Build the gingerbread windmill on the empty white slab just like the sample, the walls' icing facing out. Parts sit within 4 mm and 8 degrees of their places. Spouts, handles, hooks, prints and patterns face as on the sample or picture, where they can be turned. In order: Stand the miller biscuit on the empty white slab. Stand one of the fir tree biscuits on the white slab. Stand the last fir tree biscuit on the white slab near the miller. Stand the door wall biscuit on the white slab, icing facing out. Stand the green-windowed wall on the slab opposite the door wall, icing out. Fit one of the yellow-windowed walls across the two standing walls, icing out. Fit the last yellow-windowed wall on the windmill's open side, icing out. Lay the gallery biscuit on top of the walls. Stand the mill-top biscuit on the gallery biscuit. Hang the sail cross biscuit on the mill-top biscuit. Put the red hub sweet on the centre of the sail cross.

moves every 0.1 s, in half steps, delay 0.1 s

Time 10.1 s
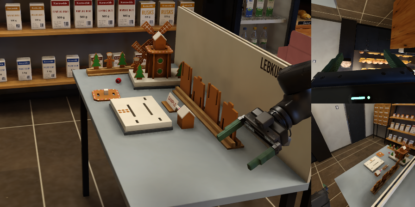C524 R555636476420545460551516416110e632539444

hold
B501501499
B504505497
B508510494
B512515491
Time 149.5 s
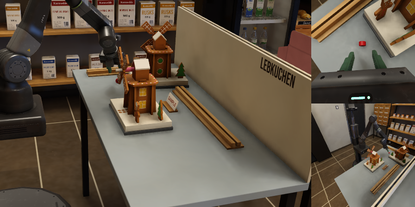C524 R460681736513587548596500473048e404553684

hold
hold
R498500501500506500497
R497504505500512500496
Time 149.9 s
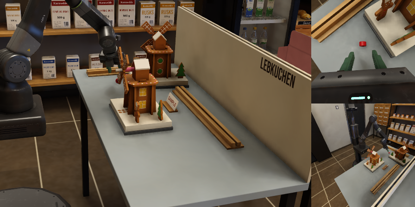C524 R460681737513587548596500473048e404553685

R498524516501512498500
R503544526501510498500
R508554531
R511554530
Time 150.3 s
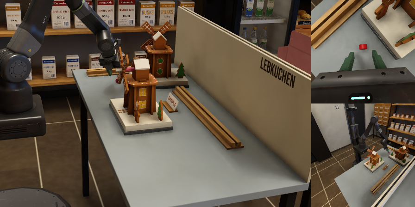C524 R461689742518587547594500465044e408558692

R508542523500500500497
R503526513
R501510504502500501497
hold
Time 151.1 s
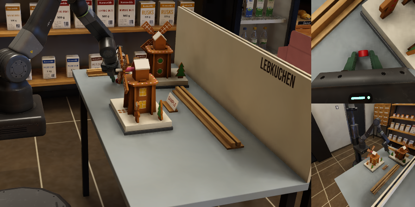C524 R462696746517587547594500465032e412563697

R499498498500500500497
hold
R500498500500500500497
hold
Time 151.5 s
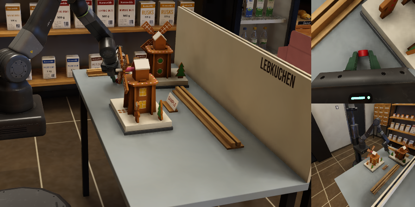C524 R462696746518587547594500465026e412563697

R499498498500500500497
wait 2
R498498499500500500496
R498498499500500500508
hold
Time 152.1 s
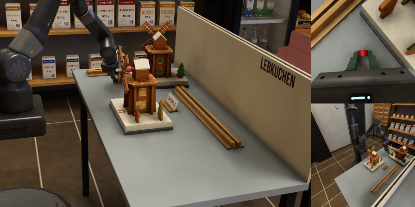C524 R462696746518587547594500465025e412563697

R499496498
R498482493
R498466485500502500500
R496456462500506500500
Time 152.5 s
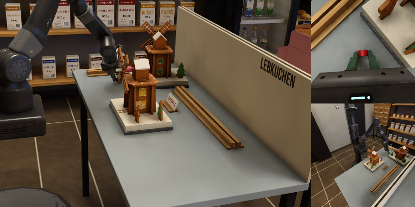C524 R462693745518587546593500464026e410560695

R492452436500510500500
R491450417500516500500
R492452407500522500500
R491454402500524500500
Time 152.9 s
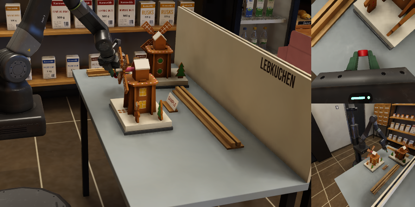C524 R461683731522587545590500455026e405553686

R491458402500526500500
R492460400500526500500
R492460400500526500500
R490460400498526499500
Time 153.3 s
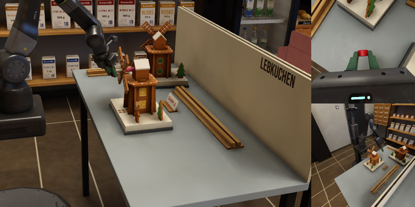C524 R459674709530586540579501439026e394545671

R490460398498526499500
R492460398500526500500
R492462398500526500500
R492462400498526499500
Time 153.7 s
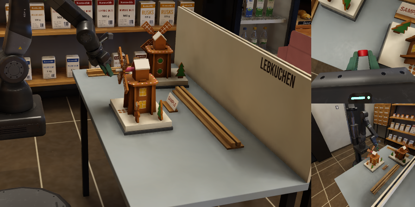C524 R457665687537586534566501425026e381540659

R492462400498526499500
R492462398498526499500
R495460397498526499500
R497460398498526499500
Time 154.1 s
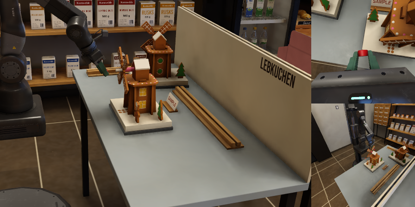C524 R454657665544586525550500413026e367538651

R498460400500526500500
R503462405499522502500
R510464416498516501500
R522474442498510499500
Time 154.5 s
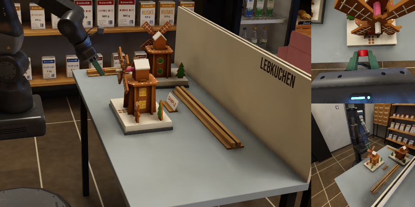C524 R454648643547586518534501406026e357538650

R527484468
R528492489
R520496501
R511500505
